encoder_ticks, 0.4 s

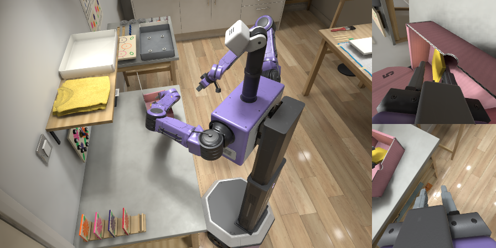R joints 144 47 19 135 -116 -50 111, 480 -241 123, 57 -1 -82, -2 -100 0, 34. L joints 88 8 66 75 -124 -59 -5, 663 -32 62, 74 -11 -67, -58 41 -70, 41. Torso joints 744. Base. Camera -260 745 1150, 45 -50 -74, -78 -62 -6
3682,2586,2262,3581,734,1473,3312,34,3045,2137,2800,2897,636,1372,1995,41,744,0,0,2048

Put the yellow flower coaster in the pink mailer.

3682,2587,2262,3581,733,1474,3312,34,3052,2173,2789,2960,611,1357,2037,94,744,0,0,2048
